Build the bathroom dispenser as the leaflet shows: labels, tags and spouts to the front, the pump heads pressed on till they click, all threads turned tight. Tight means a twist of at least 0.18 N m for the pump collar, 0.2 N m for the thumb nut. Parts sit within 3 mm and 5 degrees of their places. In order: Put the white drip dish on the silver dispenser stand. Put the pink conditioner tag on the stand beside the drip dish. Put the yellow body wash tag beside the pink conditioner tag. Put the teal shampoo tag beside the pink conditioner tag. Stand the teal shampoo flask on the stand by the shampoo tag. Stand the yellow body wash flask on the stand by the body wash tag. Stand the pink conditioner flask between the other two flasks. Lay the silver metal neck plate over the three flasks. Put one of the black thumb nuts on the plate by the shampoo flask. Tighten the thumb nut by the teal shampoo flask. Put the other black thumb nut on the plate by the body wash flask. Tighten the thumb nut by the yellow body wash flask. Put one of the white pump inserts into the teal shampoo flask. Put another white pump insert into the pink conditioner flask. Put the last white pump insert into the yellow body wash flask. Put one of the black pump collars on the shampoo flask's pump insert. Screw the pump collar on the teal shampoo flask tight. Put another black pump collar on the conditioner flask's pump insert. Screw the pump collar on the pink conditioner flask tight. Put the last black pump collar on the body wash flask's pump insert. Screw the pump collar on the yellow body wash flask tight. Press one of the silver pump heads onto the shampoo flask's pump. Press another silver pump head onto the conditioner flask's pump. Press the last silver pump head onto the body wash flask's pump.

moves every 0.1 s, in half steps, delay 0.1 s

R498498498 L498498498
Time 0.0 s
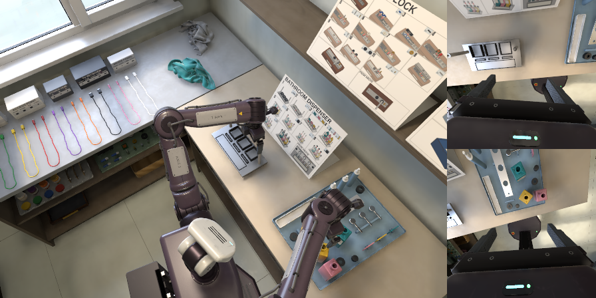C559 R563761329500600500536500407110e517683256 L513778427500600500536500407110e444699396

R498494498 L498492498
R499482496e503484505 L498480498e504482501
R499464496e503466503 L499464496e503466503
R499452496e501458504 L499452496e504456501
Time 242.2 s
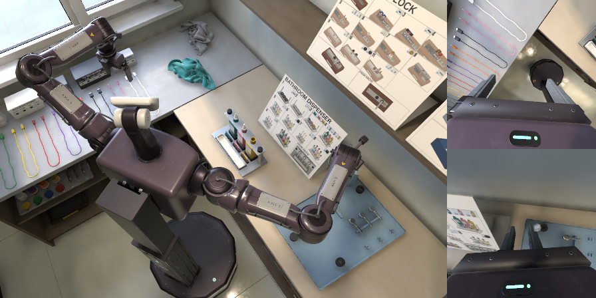C559 R621799411542582538568500426027e551728323 L369753501500600500590500456110e338674432

R530524484500506498500
R510522492
R498516498
R496510499
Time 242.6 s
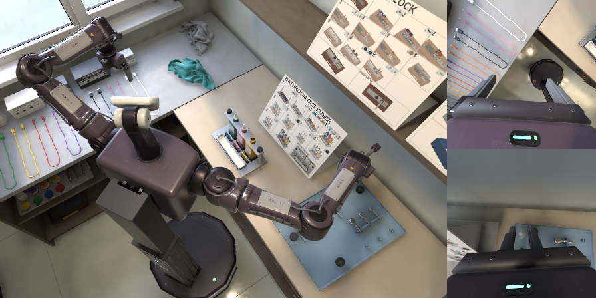C559 R627804408543582537565500424027e552729325 L369753501500600500590500456110e338674432

R496504499
hold
R498500500
hold
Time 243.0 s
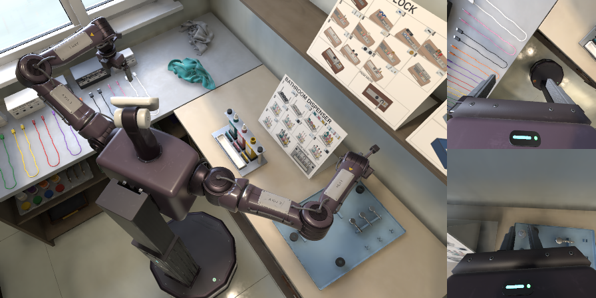C559 R627805408543582537565500424027e552729325 L369753501500600500590500456110e338674432

hold
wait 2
R496496499
R494496501
hold
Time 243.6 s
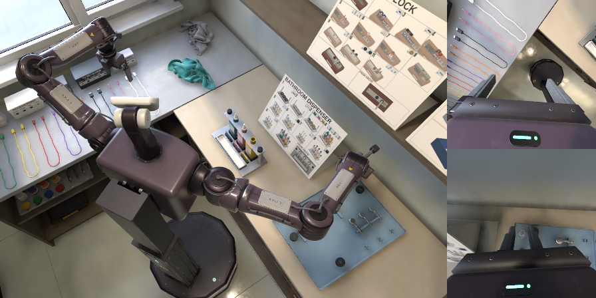C559 R627805408543582537565500424027e552729325 L369753501500600500590500456110e338674432

hold
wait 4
R496510499
R494522499
R497530497
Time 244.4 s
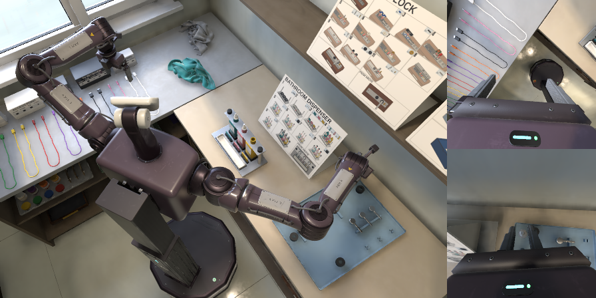C559 R626807409543582537565500424027e552729325 L369753501500600500590500456110e338674432

R498528498
R498522498
R498514498
R496506499
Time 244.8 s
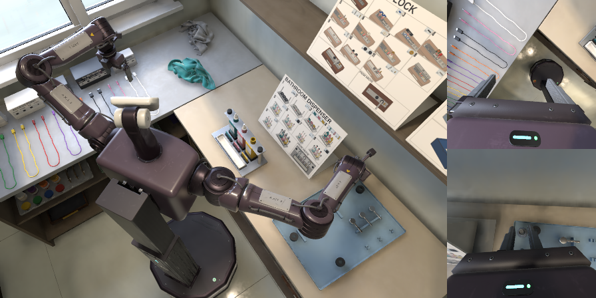C559 R627813408543582537565500424027e553730327 L369753501500600500590500456110e338674432

R496502499
hold
hold
R498498500500500500473
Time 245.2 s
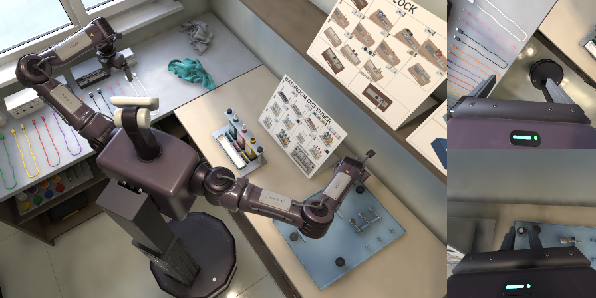C559 R626814408543582537565500424027e553730327 L369753501500600500590500456110e338674432

hold
hold
hold
hold
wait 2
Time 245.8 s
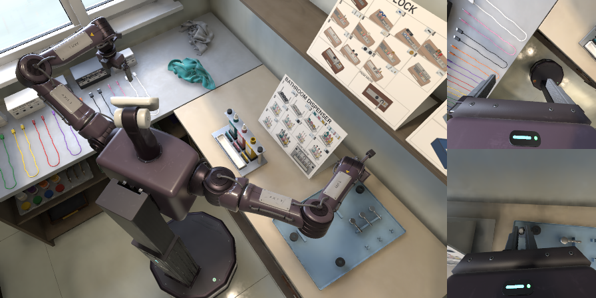C559 R626814408543582537565500424013e553730327 L369753501500600500590500456110e338674432

hold
R496482499
R496462499
R498444498
R498432498
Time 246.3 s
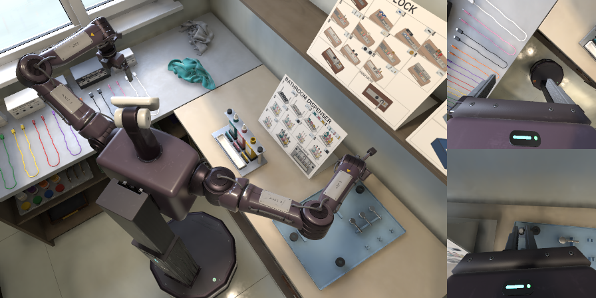C559 R626807408544582537565500424013e552729325 L370753501500600500590500456110e338674432

R496428499
R498428500
R498428500
R496430501
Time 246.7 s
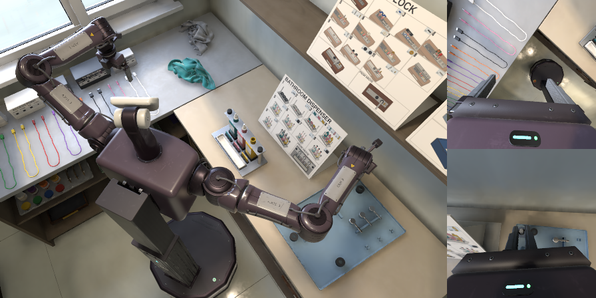C559 R626791408543582537565500424013e551728323 L369753501500600500590500456110e338674432

R487430503500498500500
R469434509500496500500
R431450523498492500500
R395468538498488500500
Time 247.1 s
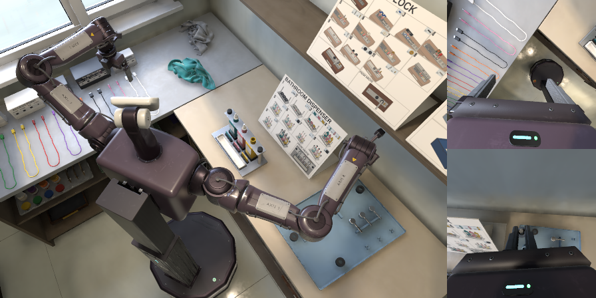C559 R618778411542582538568500426013e551727322 L370753501500600500590500456110e338674432

R382476543500488500500
R377478544500486502500
R377480544498484502500
R379482545500484502500
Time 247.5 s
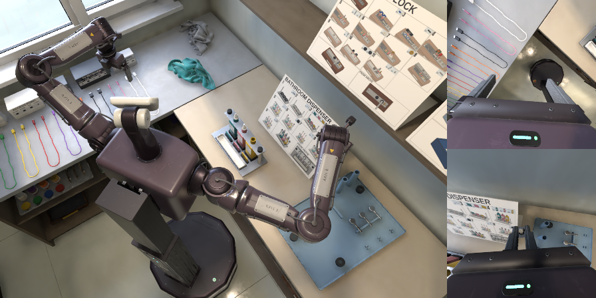C559 R592773422538582542575499434013e550727322 L369753501500600500590500456110e338674432

R379486545500486502500
R377488544500486502500
R375490544500486502500
R375492544500484502500e517484561 Le503500505
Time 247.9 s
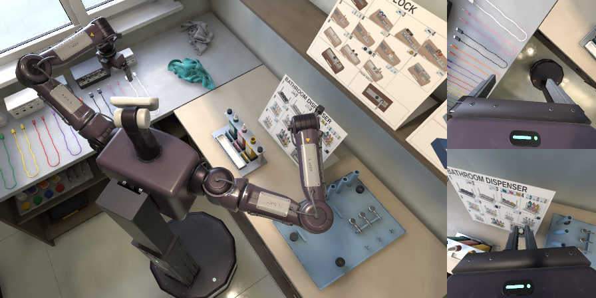C559 R565770432533583546582500442013e554726330 L369753501500600500590500456110e338674432

R377494546500484500500e517476569
R379494545502486500500
R377500544502486500500e508466590
R378500542502486500500e499446594
